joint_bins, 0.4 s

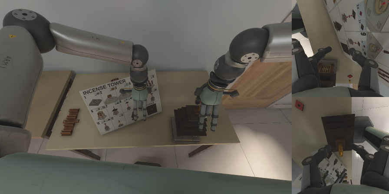R joints 126 43 -126 129 -66 15 -13, 414 -210 269, -4 0 -100, -100 -7 4, 50, tips 0 -35 145, 23 102 130, 0 33 146, -23 98 133. L joints 99 19 -112 105 -69 3 0, 475 67 173, 0 0 -100, 100 8 0, 46, tips 0 33 145, 23 -101 131, 0 -31 147, -23 -100 131. Torso joints 805. Base. Camera 128 6 740, 57 5 -82, 9 -100 0

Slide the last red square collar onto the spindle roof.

139 147 115 92 112 141 85 104 128 128 128 128 128 128 128 128 128 128 127 129 128 128 128 127 128 129 127 94 128 128 128 128 128 128 128 128 128 128 128 128 127 128 128 128
